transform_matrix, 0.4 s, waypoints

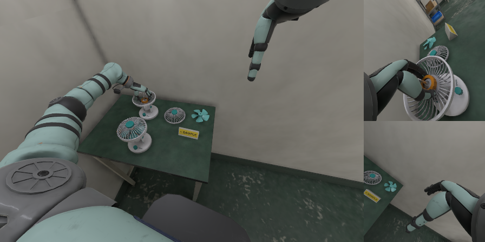R 404 -2 467, 0 0 -100, 100 0 0, 81, tips 13 -10 103, 18 89 104, 3 90 105. L 552 463 114, 0 0 -100, -55 84 -1, 34, tips 13 -15 104, 18 -62 105, 3 -62 105. Base. Camera 117 33 594, 58 26 -77, 37 -93 -3
right matrix: -0.001 1.000 -0.003 0.404 1.000 0.001 0.001 -0.002 0.001 -0.003 -1.000 0.467; gripper: 0.081; thumb: 0.013 -0.010 0.103; index: 0.018 0.089 0.104; middle: 0.003 0.090 0.105
left matrix: -0.837 -0.547 0.003 0.552 -0.547 0.837 -0.004 0.463 -0.001 -0.006 -1.000 0.114; gripper: 0.034; thumb: 0.013 -0.015 0.104; index: 0.018 -0.062 0.105; middle: 0.003 -0.062 0.105
base: 0.000 0.000 0.000

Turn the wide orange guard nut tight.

right matrix: -0.001 1.000 -0.004 0.405 1.000 0.001 0.002 -0.003 0.002 -0.004 -1.000 0.467
left matrix: -0.729 -0.685 0.001 0.553 -0.685 0.729 -0.004 0.461 0.002 -0.004 -1.000 0.115; gripper: 0.038; thumb: 0.013 -0.013 0.104; index: 0.018 -0.064 0.105; middle: 0.003 -0.064 0.105
